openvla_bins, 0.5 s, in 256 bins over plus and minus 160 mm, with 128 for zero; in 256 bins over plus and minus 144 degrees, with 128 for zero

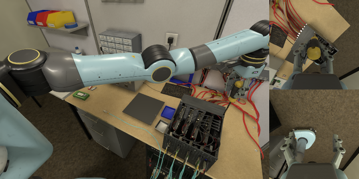R -83 709 130, 2 74 67, -51 58 -63, 104. L 404 11 525, 12 74 67, 5 66 -75, 31. Camera 1419, -6 -76 -65

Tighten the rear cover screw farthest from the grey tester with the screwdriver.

128 128 128 128 128 128 255 128 125 131 131 151 148 0
